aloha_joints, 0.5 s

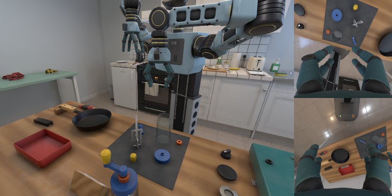R joints 157 26 -121 111 -34 80 153, 341 -71 378, 0 0 -100, 0 100 0, 112, tips 19 -66 131, 19 66 131, -19 66 131, -19 -66 131. L joints 126 55 -114 116 -69 87 6, 411 205 265, -1 0 -100, 63 -78 -1, 44, tips 19 28 131, 19 -32 132, -19 -32 132, -19 32 132. Torso joints 769. Base. Camera 787 578 410, -60 -71 -37, -76 64 1
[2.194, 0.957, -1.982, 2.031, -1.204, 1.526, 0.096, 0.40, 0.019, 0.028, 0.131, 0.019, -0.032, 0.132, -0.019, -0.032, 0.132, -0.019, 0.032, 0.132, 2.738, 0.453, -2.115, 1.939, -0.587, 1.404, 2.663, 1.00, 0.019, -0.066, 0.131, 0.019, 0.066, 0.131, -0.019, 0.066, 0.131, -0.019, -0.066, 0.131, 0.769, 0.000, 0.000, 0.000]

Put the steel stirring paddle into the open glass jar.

[2.114, 0.833, -2.036, 1.882, -1.243, 1.428, 0.478, 0.08, 0.019, 0.010, 0.127, 0.019, -0.007, 0.126, -0.019, -0.007, 0.126, -0.019, 0.007, 0.126, 2.737, 0.454, -2.116, 1.940, -0.587, 1.403, 2.663, 1.00, 0.019, -0.066, 0.131, 0.019, 0.066, 0.131, -0.019, 0.066, 0.131, -0.019, -0.066, 0.131, 0.769, 0.000, 0.000, 0.000]
